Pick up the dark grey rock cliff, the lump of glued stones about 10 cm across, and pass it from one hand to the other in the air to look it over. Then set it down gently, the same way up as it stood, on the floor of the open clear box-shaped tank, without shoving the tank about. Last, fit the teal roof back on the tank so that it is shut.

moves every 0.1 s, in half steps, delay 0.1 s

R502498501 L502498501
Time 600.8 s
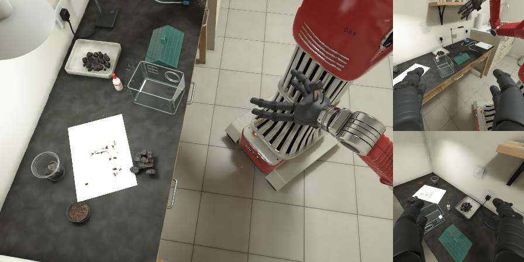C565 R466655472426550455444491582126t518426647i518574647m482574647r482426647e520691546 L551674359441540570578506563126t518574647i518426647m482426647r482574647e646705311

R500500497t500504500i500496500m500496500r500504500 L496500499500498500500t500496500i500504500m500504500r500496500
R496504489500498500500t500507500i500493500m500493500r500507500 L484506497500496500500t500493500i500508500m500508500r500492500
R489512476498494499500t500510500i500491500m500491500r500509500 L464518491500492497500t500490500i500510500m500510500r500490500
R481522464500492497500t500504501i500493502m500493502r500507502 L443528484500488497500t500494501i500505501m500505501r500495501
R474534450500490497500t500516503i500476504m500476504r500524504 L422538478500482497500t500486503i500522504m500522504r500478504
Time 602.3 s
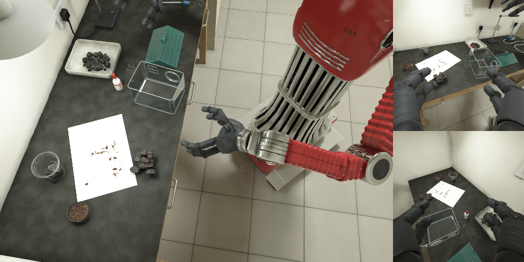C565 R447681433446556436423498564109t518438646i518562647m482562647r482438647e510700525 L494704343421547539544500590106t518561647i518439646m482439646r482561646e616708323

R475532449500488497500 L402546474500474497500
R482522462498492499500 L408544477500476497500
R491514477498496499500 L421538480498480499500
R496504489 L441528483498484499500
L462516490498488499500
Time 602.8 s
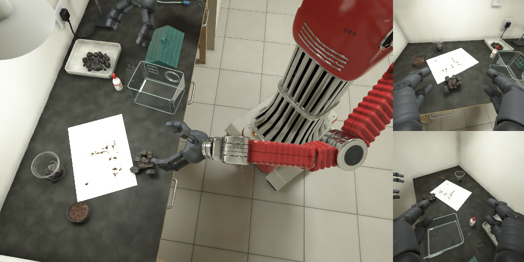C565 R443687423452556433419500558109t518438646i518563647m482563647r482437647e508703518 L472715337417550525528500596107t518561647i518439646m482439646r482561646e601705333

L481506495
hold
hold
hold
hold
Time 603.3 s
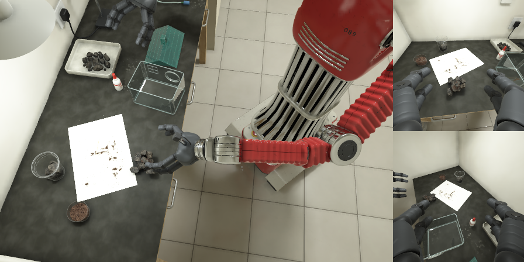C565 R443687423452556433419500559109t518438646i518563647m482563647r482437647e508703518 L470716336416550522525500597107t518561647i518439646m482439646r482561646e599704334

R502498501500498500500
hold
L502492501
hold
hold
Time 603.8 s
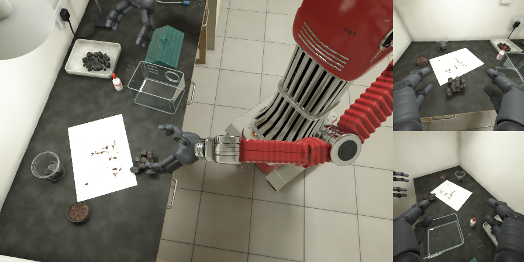C565 R443687423452556433418500558109t518438646i518563647m482563647r482437647e508703518 L470716336416550522525500597107t518561647i518439646m482439646r482561646e599704334

hold
R502498501 L503498500
R502508501e500502510 L503510500e502508494
R502526501e498506522 L502526501e504516485
R500544500e497512529 L500546500e505528478
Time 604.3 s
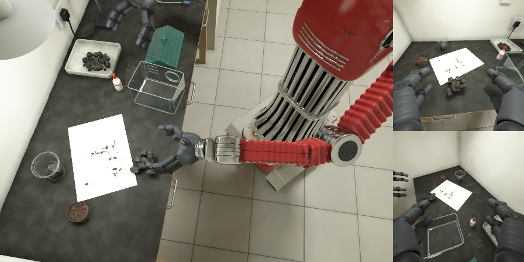C565 R443690424452556433419500558109t518438646i518563647m482563647r482437647e508703520 L470719336416550522525500597107t518561647i518439646m482439646r482561646e599705333

R501556498e499520527 L500554500e506534477
R501548498e496526520 L502548501501500498500e504538480
R502542501500500500500e496530515 L502542501e502540481
R502538501e496532512 L502542501e502540481
R502540501e496532512 L502540501e502540481
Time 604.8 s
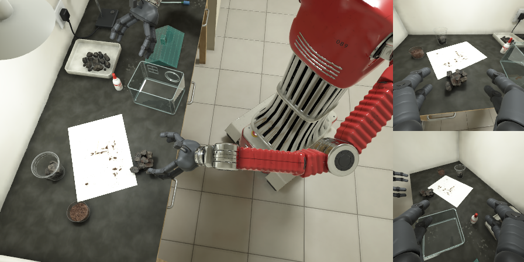C565 R442703423452557433419500558109t518438646i518563647m482563647r482437647e507708524 L470731336417551522525499597107t518561647i518439646m482439646r482561646e600713329

R503532503e496530512 L502530501499500502500e504536480
R503520503e494526508 L502516501e502530478
R503502503499500502500e495510506 L503502503e501512486
Le501500493
hold
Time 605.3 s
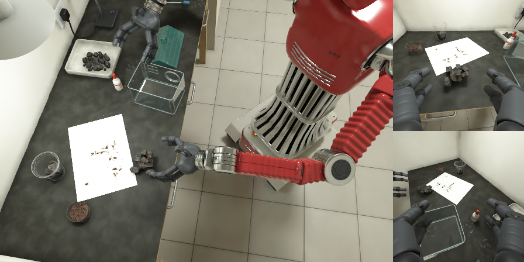C565 R442709423452556433419500558109t518438646i518563647m482563647r482437647e505715526 L470737336416550522525500597107t518561647i518439646m482439646r482561646e600721324

hold
L500502500
L499500502
L495504503
L488514506
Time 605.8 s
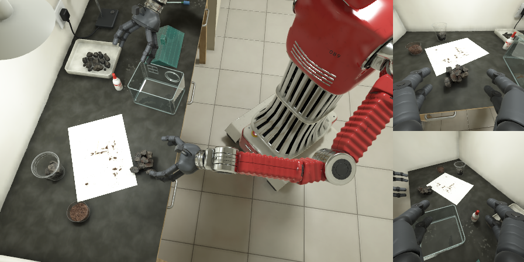C565 R443708424452556433419500558109t518438646i518563647m482563647r482437647e505714527 L470737336416550522525500597107t518561647i518439646m482439646r482561646e600720324

L475530508500498500500
L463540511
L455548515500498500500
L452552515499496502500
L456546513
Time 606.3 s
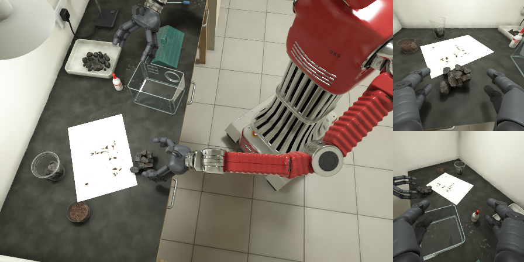C565 R443709424452556433419500558109t518438646i518563647m482563647r482437647e505714527 L459749339416550521524500597107t518561647i518439646m482439646r482561646e591722333

L461538510
L468524508500498500500
L479516506
L489508504
L493504502
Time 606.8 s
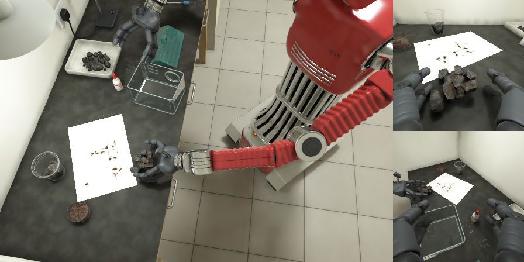C565 R443709424452556433419500558109t518438646i518563647m482563647r482437647e505714527 L452755341416550520523500597107t518561647i518439646m482439646r482561646e583721343

hold
hold
hold
Lt500497500i500503500m500503500r500497500
Lt500494500i500506500m500506500r500494500
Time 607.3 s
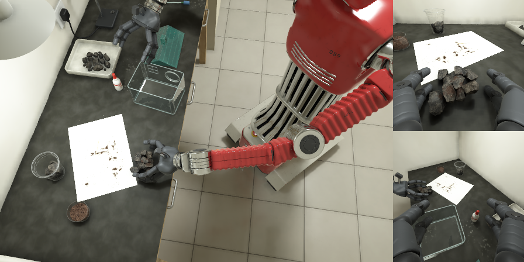C565 R443709424452556433419500558109t518438646i518563647m482563647r482437647e505714527 L451756341416550519522500597106t518561647i518439646m482439646r482561646e582721345

Lt500491500i500509500m500509500r500491500
Lt500490500i500510500m500510500r500489500
Li500511500m500511500r500489500
Lt500495500i500511500m500511500r500489500
Lt500495500i500512500m500512500r500489500
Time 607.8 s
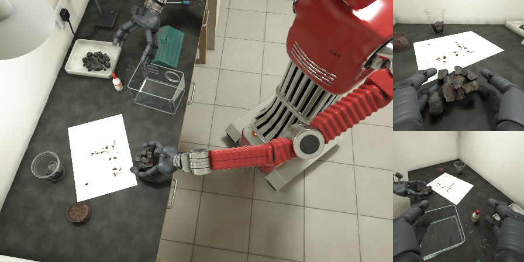C565 R443709424452556433419500558109t518438646i518563647m482563647r482437647e505714527 L451756341416550519522500597078t518549647i518454646m482454646r482546646e582721345

Lt500494500i500512500m500512500r500489500
Lt500493500i500512500m500512500r500488500
Lt500492500i500511500m500511500r500488500
Lt500496500i500510500m500499500r500489500
Lt500494499i500508498m500510498r500493498
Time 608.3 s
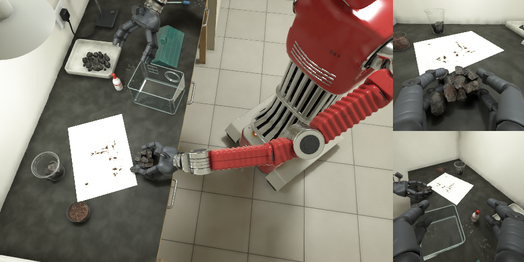C565 R443709424452556433419500558109t518438646i518563647m482563647r482437647e505714527 L451756341416550519522500597053t519541647i518471646m482464647r482531647e582721345

L502498501t500487498i500515495m500522495r500483495
Lt500482496i500520493m500531491r500477492
Li500515495m500529492r500477493
Li500507498
Li500501500
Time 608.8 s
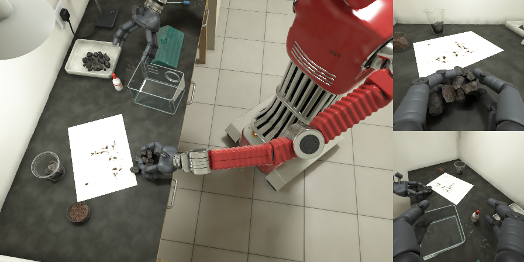C565 R443709424452556433419500558109t518438646i518563647m482563647r482437647e505714527 L451756341416550519522500597026t519534646i518491640m482464646r482528646e582721345

hold
hold
R503494490503498497500 L503490500
R505490478507496495500 L503478500
R508486458513492490500 L500456503500502503500
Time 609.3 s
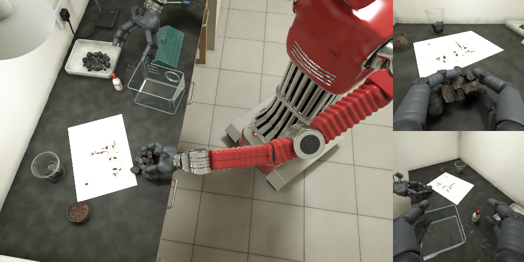C565 R443708422453557433418500557109t518438646i518563647m482563647r482437647e505714526 L452756341416550519522500597026t519533645i518491640m482463646r482528646e582721344

R513480443520488488500 L501432508499504502500
R517476426525484485500 L504410514497506503500
R518474414528484482500 L507402516495508503500
R519472410529484480500 L510404529491512505500
R518472411531484481500 L511416537489518507500
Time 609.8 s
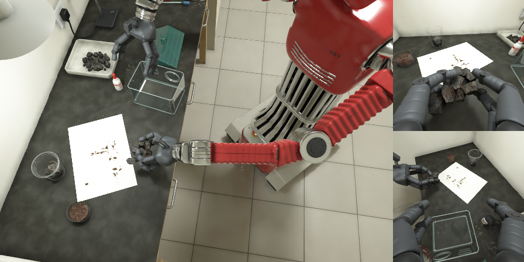C565 R447704402472578443411502546109t518438646i518563647m482563647r482437647e494706495 L452735344416549522528505596025t519533645i518491640m482463646r482528646e584713338

R517472413531482481500 L514434550485524509500
R518472411529482480500 L514446558484528510500
R518476421527486483500 L518464564481530510500
R515480435521488486500 L518468566480530512500
R510484456515492491500 L516472562483528512500
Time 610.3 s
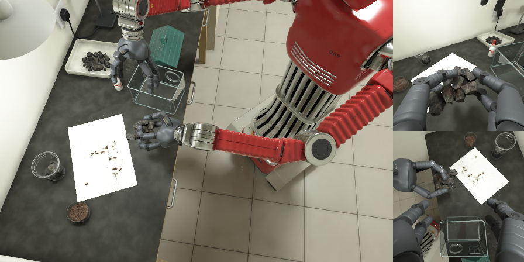C565 R451699382494592462406507533109t518438646i518563647m482563647r482437647e496686461 L456723359418546535549522584025t519533645i518491640m482463646r482528646e585711335

R506488474509496495500 L514474553485524509500
R502494488 L510480539489518507500
L507486523493512505500
L504492511
R500496503
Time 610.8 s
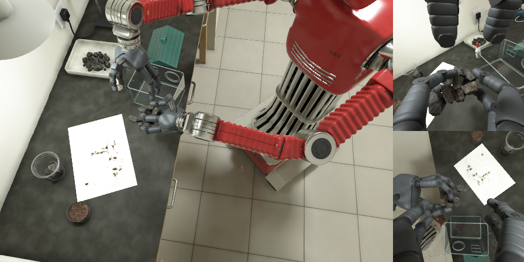C565 R452698378497594466406508532109t518438646i518563647m482563647r482437647e499681455 L458720368421545542558532575025t519533645i518491640m482463646r482528646e585711336

hold
hold
hold
hold
R503494503
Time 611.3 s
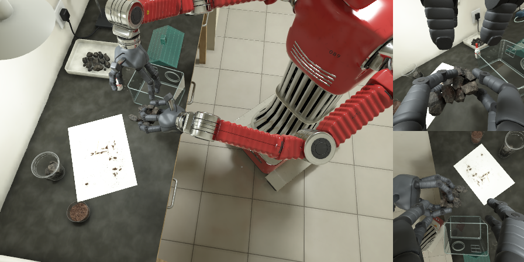C565 R452698378497594466406508532109t518438646i518563647m482563647r482437647e499681455 L458719368421545543558532575025t519533645i518491640m482463646r482528646e584711336

R506492502
hold
hold
hold
R503506497
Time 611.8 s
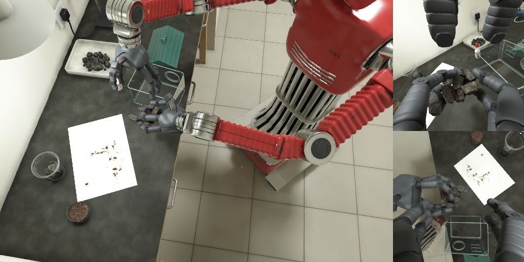C565 R452697378496594466406508532109t518438646i518563647m482563647r482437647e499681455 L458719368421545543558531575025t519533645i518491640m482463646r482528646e584711336

R503516490500500497500
R506530479499500494500
R511542470499500492500
R512550469
R514550470498502496500
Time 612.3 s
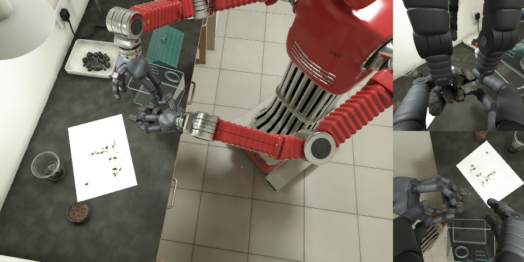C565 R454705373501594466406512532109t518438646i518563647m482563647r482437647e499683452 L458719368421545542558531575025t519533645i518491640m482463646r482528646e584711336

R512544476
R510538482
R507530485
R506526487
R503518490
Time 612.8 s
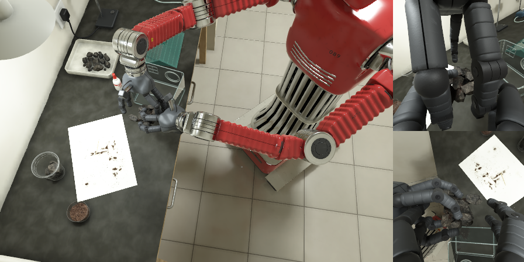C565 R456716367501594465406514533109t518438646i518563647m482563647r482437647e500691450 L458719368421545542558531575025t519533645i518491640m482463646r482528646e584711336

R504512495
hold
R502498501
hold
hold
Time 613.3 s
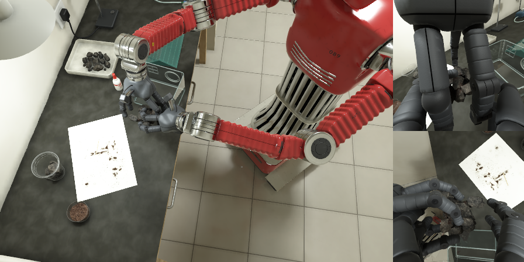C565 R456719366501594465406514533109t518438646i518563647m482563647r482437647e500692449 L458719368421545542558531575025t519533645i518491640m482463646r482528646e584711336

Rt500505500i500499500m500499500r500501500
Rt500508500i500495500m500495500r500505500
Rt500511500i500492500m500492500r500508500
Rt500509500i500490500m500490500r500510500
Rt500506500i500500499m500489500r500511500
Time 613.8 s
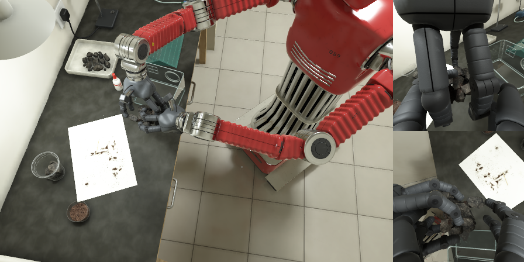C565 R456718366501594465406513533092t518449646i518557646m482555647r482445647e500692449 L458719368421545543558531575025t519533645i518491640m482463646r482528646e584711336

Rt500504500i500501500m500489500r500511500
Rt500504500m500489500r500511500
Rt500505500m500489500r500511500
Rt500506500m500488500r500512500
Rt500506500m500488500r500512500
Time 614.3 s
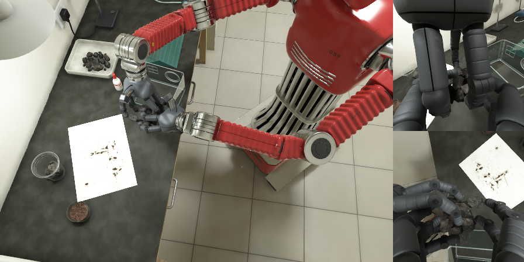C565 R456718366501594465406514533087t518456646i518559646m482540647r482460647e500692449 L458719368421545543558531575025t519533645i518491640m482463646r482528646e584711336

Rt500506500m500501500r500499500
Rt500501500i500488501m500490498r500510498
Rt500507500i500476501m500478496r500521496
Rt500514498i500468499m500469492r500530492
Rt500515498m500471493r500529493
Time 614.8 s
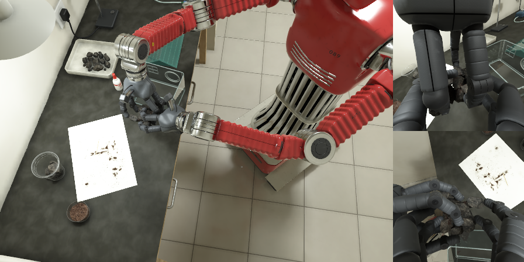C565 R456718366501594465406513533081t519458647i518555647m482538647r482461647e500692449 L458719368421545543558531575025t520533645i518491640m482463646r482528646e584711336

Ri500472499r500530493
Rr500529493
hold
Ri500471499
Lt499490498i500499501m500529493r500479494
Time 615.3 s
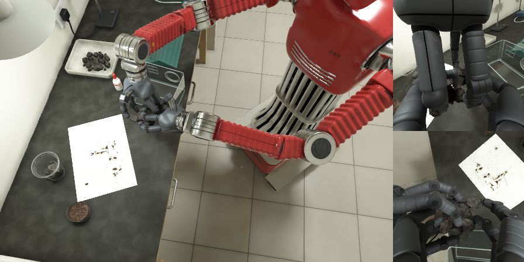C565 R456718366501594465406513533077t519460646i518553647m482537647r482461646e500692449 L458719368421545542558531575025t520532645i518491640m482464646r482528646e584711336

Lt499499501i500488505m500517498r500491499
Lt499515502i500466508m500494502r500514503
Lt499524501i500453505m500477501r500530501
L502498501t499525499i500461501m500473499r500531499
Rt500515497i500474494m500469491r500530492 Lt499517498r500522497
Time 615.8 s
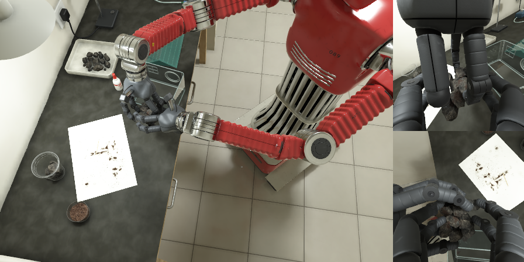C565 R456719366501594465406513532048t519470645i518533647m482524644r482476644e500692449 L458719368422545543559531575082t519552647i518454649m482451648r482551648e584711336

Rt500517496i500481494m500482495r500517495 Lt500506499m500492498r500508498
Rt500497503i500504502m500518507r500482507 Lm500499500r500501500
Ri500511504 Lt500498501
Rt500490503 Lr500498501
Rm500508501
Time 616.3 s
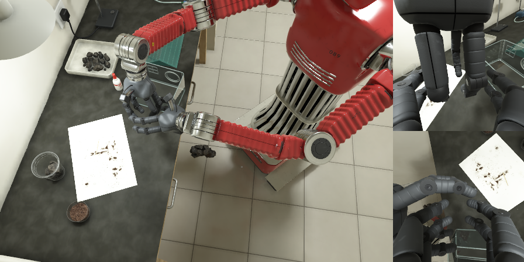C565 R456718366501594465406514533038t519472647i518526646m482526647r482474647e500692449 L458719368421545542558532575105t518561647i518440647m482439647r482562647e584711336

Lr500499500
hold
hold
hold
hold
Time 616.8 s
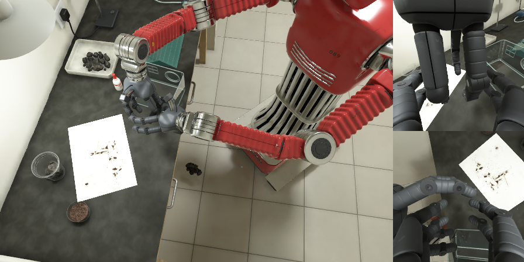C565 R456718366501594465406514533040t519472647i518528646m482528647r482472647e500692449 L458719368421545542558532575105t518561647i518440647m482439647r482560647e584711336

hold
hold
hold
hold
hold
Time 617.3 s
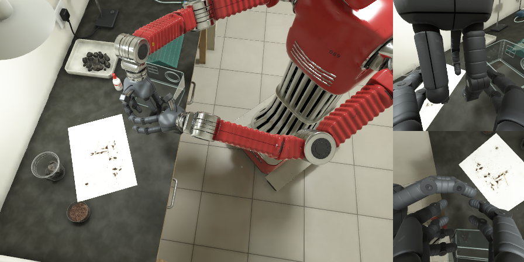C565 R456718366501594465406514533040t519472647i518528646m482528647r482472647e500692449 L458719368421545542558532575105t518561647i518440647m482439647r482560647e584711336

hold
hold
hold
hold
hold
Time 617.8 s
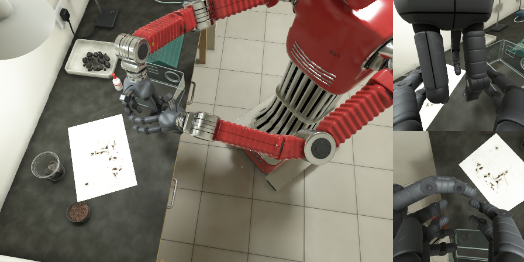C565 R456718366501594465406514533040t519472647i518528646m482528647r482472647e500692449 L458719368421545542558532575105t518561647i518440647m482439647r482560647e584711336

hold
L503496500t500501500i500499500m500499500r500501500
L510492498t500504500i500496500m500496500r500504500
L519486492t500507500i500493500m500493500r500507500
L534478484i500494500r500506500
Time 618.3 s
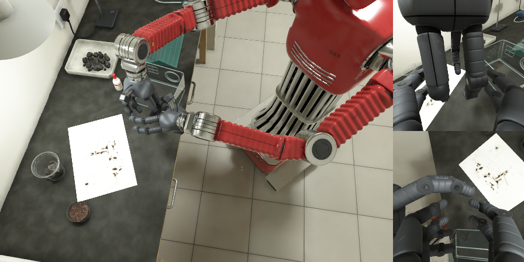C565 R456718366501594465406514533040t519472647i518528646m482528647r482472647e500692449 L459719368421545542558532575110t518563647i518437647m482437647r482563647e585711335

L547470474
L562464468
L570462464501498498500
L576468461502494494500
L578478461502488491500
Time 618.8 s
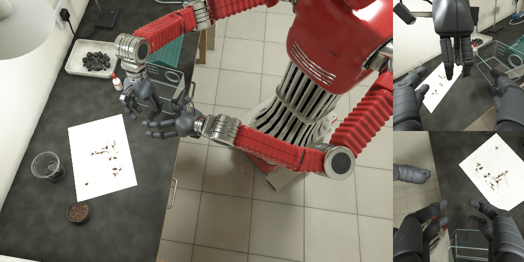C565 R456718366501594465406514533040t519472647i518528646m482528647r482472647e500692449 L475711359421546541557530576120t518568647i518432647m482432647r482568647e598710321

L581488460503482487500
L587496460504476483500
L585500459506474479500
L587504457506472479500
L584506460506470479500
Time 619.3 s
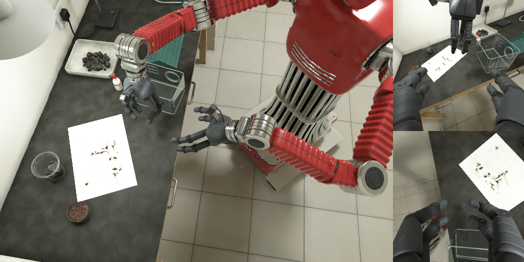C565 R456718366501594465406514533040t519472647i518528646m482528647r482472647e500692449 L495710348421555528545521587120t518568647i518432647m482432647r482568647e613708311

L582508463505470478500
L579512469506470477500
L576516474506470477500
L569524482506472477500
L564528488505472478500
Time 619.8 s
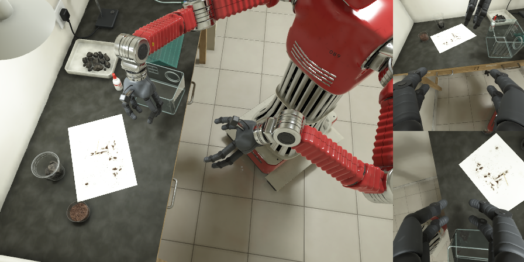C565 R456718366501594465406514533040t519472647i518528646m482528647r482472647e500692449 L517716339429570509520508598120t518568647i518432647m482432647r482568647e629704304

L562530491505470478500
L564530491506470477500
L562530491506470477500
L562530491505470478500
L562530491505470478500
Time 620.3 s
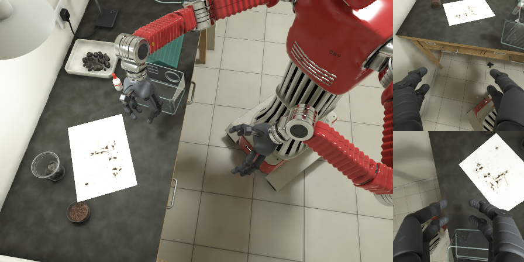C565 R456718366501594465406514533040t519472647i518528646m482528647r482472647e500692449 L533725336443582495494502600120t518568647i518432647m482432647r482568647e635703303

L560530490506470479500
L553526492505474481500
L545522493504478483500
L532514495503486487500
L520506498504492493500
